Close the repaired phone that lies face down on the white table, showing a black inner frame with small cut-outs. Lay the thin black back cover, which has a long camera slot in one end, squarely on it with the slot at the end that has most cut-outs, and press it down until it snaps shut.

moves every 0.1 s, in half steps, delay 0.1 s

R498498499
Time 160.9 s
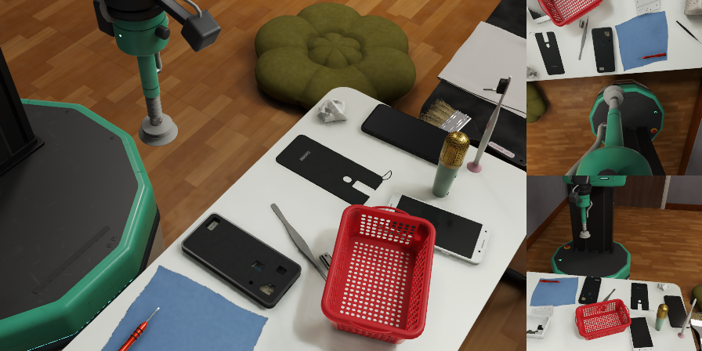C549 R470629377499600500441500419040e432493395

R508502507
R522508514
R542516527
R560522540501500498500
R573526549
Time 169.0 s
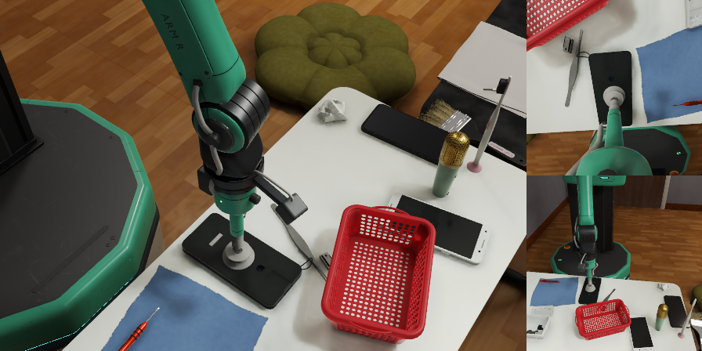C549 R492683370500600500441500419000e459545385

R499496497
R501486498
R500484500
hold
hold
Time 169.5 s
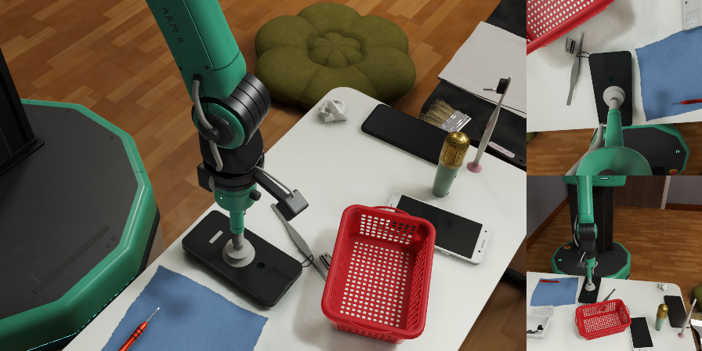C549 R492681370500600500441500419000e458542385

hold
R501508498
R501516498
R501514498
R501504498500500500530
hold
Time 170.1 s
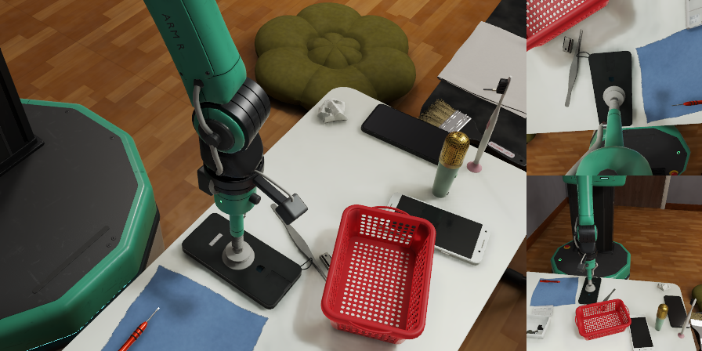C549 R492683370500600500441500419000e458544385

R498504499
hold
R497498501
R497494501
R497490501
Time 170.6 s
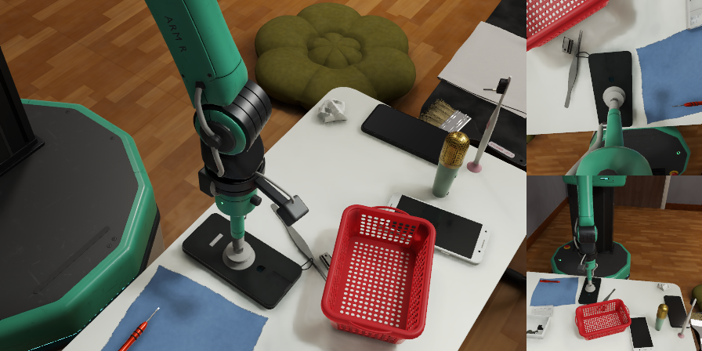C549 R492683370500600500441500419040e458544385

R497486501
R498478499
R500454500
R498432499
R498416499
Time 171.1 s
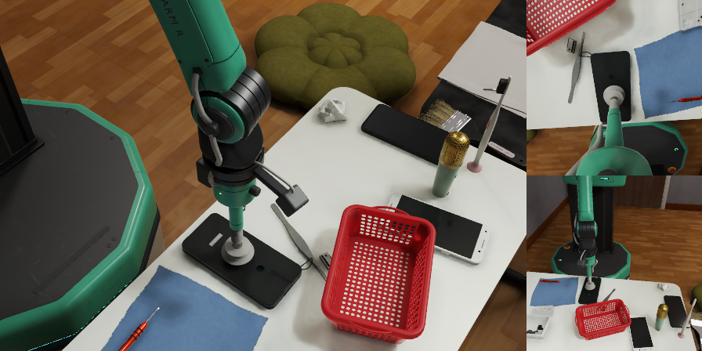C549 R492677370500600500441500419040e458538385

R498418499
R500448500
R499482502
hold
hold
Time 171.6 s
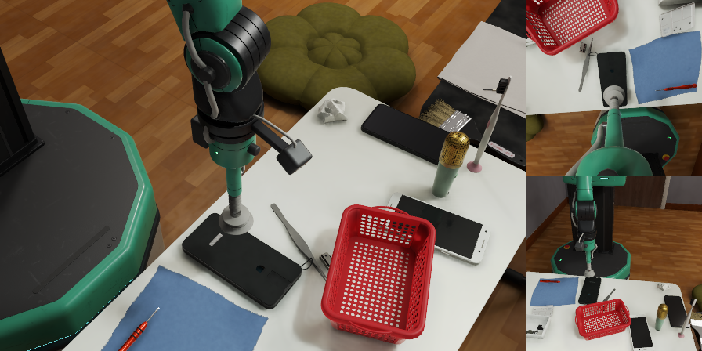C549 R492662370500600500441500419040e454525387

hold
R498498499
hold
R496496498
hold
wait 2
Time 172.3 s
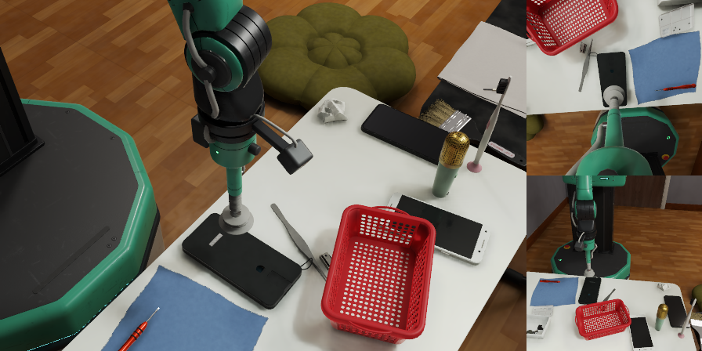C549 R492661370500600500441500419040e454524386

hold
hold
hold
hold
hold
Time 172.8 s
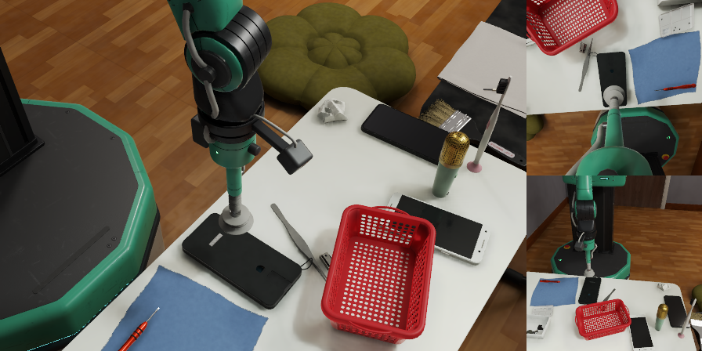C549 R492661370500600500441500419040e454524386

hold
hold
hold
hold
hold
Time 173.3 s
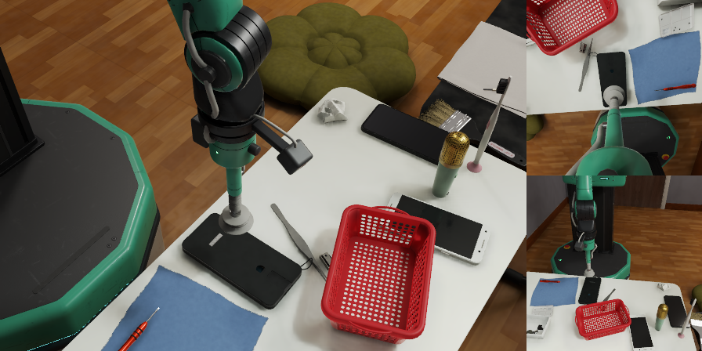C549 R492661370500600500441500419040e454524386

done
